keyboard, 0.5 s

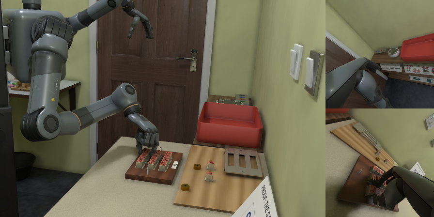R -39 463 1118, -5 97 -23, 85 -8 -52, 12, tips 16 27 124, 25 66 125, 6 45 64, -13 42 57. L -105 92 1685, 0 100 0, -83 0 -55, 96, tips 17 13 122, 29 -106 123, 6 -107 125, -18 -107 121. Camera 506, 1 26 97, 100 -5 0

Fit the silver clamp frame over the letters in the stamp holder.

R> r27 thumb 1 -1 0 index 0 -2 0 middle 0 0 7 ring 0 -1 6
